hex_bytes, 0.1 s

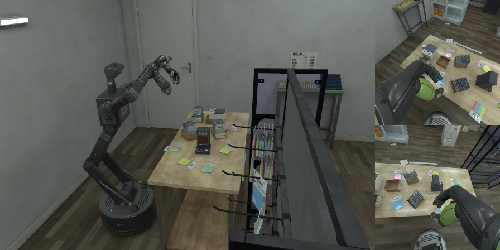R -186 646 2096, 3 89 45, 77 26 -58, 19, tips 15 30 124, 24 64 126, 7 64 126, -10 40 66, -22 39 59. L -127 646 2349, 10 83 -54, -78 -27 -57, 19, tips 15 -30 124, 24 -64 125, 7 -64 125, -10 -40 66, -22 -39 60. Base. Camera 1091, -2 40 91, 100 4 0

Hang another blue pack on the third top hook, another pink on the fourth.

88285192179981788ACC78008008008008008008008008008008008008008008007E36DB89D894834734CC2800800800800800800800800800800800800800800800800800800
